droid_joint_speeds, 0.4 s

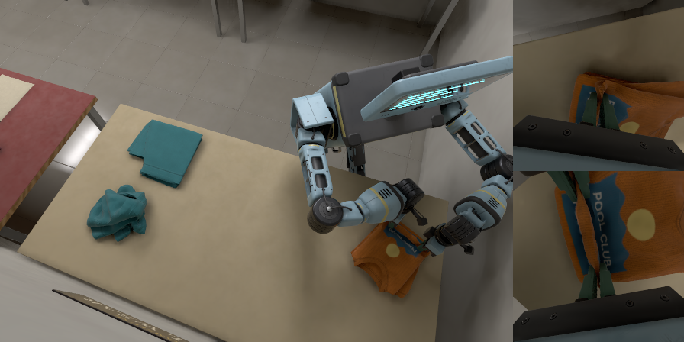R joints 122 16 -96 114 -104 87 68, 431 -8 68, 23 -1 -97, 52 -85 13, 7. L joints 110 23 -79 89 85 -89 -83, 538 58 68, -2 -15 -99, 52 -84 12, 8. Torso joints 364. Base. Camera 664 -571 1239, -45 8 -89, 24 97 -3

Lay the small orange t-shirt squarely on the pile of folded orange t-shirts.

[-0.03, 0.02, 0.05, 0.01, 0.03, -0.05, 0.00, 0.60, 0.03, -0.02, -0.03, -0.01, 0.03, -0.10, 0.02, 0.60, 0.000, 0.000, 0.000, 0.000]
